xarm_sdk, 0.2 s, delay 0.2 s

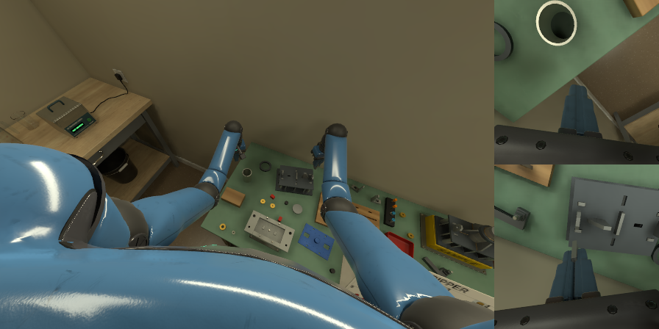R 640 -190 164, 1 0 -100, -41 91 -1, 5. L 592 216 119, 0 0 -100, -50 86 0, 0. Base. Camera 97 18 902, 51 14 -85, 27 -96 0
right.set_servo_cartesian([640.4, -190.1, 164.2, -179.7, 0.7, -155.9])
right.set_gripper_position(47)
left.set_servo_cartesian([591.9, 216.1, 118.6, -180.0, 0.3, -149.7])
left.set_gripper_position(0)
base.move(0.0, 0.0, 0.0)

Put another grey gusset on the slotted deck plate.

right.set_servo_cartesian([641.0, -121.5, 158.1, -179.9, 0.2, -171.8])
right.set_gripper_position(2)
left.set_servo_cartesian([591.8, 216.0, 118.6, -180.0, 0.3, -149.7])
base.move(0.0, 0.2, 0.0)
